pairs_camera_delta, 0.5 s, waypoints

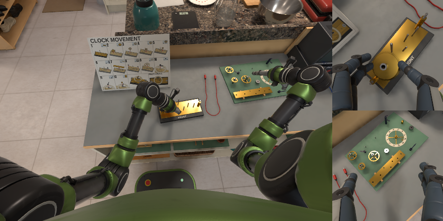R 500 -150 767, 28 -5 96, 86 46 -23, 126, tips 0 -75 146, 12 74 147, -12 74 147. L 36 -29 831, 26 0 97, 71 68 -19, 52, tips 0 30 146, 12 -42 146, -12 -37 150. Base. Camera 822, 0 -44 -90

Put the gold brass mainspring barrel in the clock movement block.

R: position x=+0 y=+0 z=+0 rotation rx=-0.1 ry=+0.0 rz=-0.5 thumb thumb_x=+0 thumb_y=+0 thumb_z=+0 index index_x=+0 index_y=+0 index_z=+0 middle middle_x=+0 middle_y=+0 middle_z=+0 | L: position x=+0 y=+18 z=+36 rotation rx=-0.4 ry=-0.2 rz=-0.1 grip=-14 thumb thumb_x=+0 thumb_y=-11 thumb_z=-2 middle middle_x=+0 middle_y=+16 middle_z=-3 | base forward=+0 left=+0 turn_left=+0.0
